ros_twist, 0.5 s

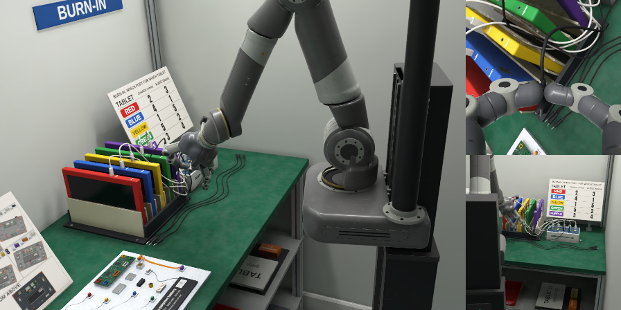R 555 -141 220, 64 -39 -66, -76 -31 -57, 0, tips 0 -13 158, 30 108 170, 0 11 161, -30 101 173. Base. Camera 108 1139 854, 19 -89 -41, -98 -18 -6

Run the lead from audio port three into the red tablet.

twist: {linear: {x: 0.120, y: 0.092, z: 0.119}, angular: {x: -1.14, y: -0.29, z: 0.03}}
gripper: {position: 0.000}
thumb: {thumb_x: 0.000, thumb_y: 0.004, thumb_z: -0.004}
index: {index_x: 0.000, index_y: -0.004, index_z: 0.002}
middle: {middle_x: 0.000, middle_y: -0.006, middle_z: -0.006}
ring: {ring_x: 0.000, ring_y: -0.006, ring_z: 0.005}
cmd_vel: {linear: {x: 0.000, y: 0.000}, angular: {z: 0.000}}
